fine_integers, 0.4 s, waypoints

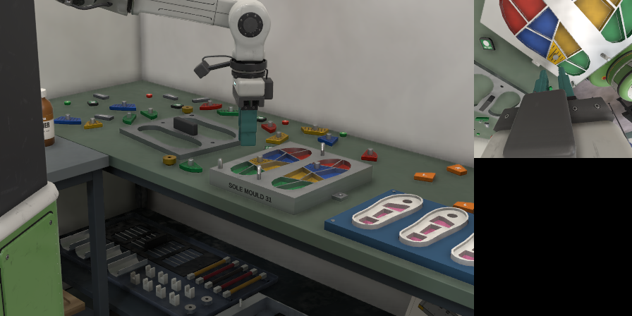R 664 -125 79, 1 0 -100, -92 -38 -1, 23. Base. Camera -705 -481 531, 91 25 -33, 27 -96 1
66367,-12485,7859,-26096,17409,-61,2287,0,0,0

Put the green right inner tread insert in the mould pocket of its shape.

66382,-2689,7494,-26431,16992,-27,4786,5,-11,-1
